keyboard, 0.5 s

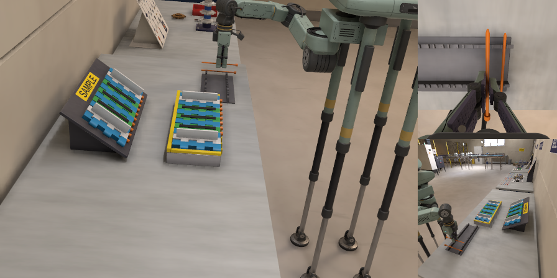R 105 692 2009, 0 100 0, 1 0 100, 4. Base. Camera 769, 3 47 88, 100 -7 0

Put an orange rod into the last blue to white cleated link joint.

> d33 r4 s101 x4
